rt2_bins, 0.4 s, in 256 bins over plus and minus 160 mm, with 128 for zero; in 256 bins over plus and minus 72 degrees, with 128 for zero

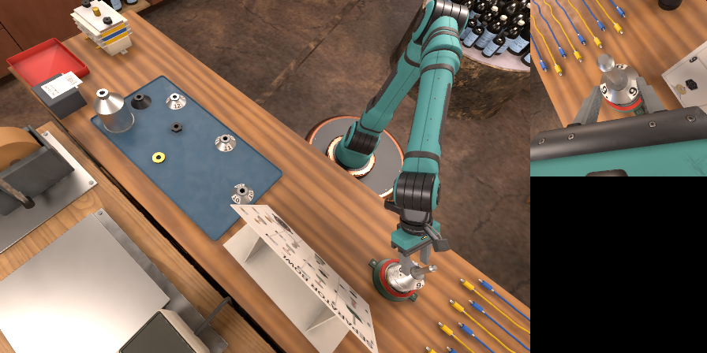R 507 502 152, 7 64 -77, 99 -11 0, 54. Base. Camera 961 377 874, -31 -35 -88, -84 53 8

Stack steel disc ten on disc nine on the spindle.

0 147 57 129 128 128 127 129 128 128 128
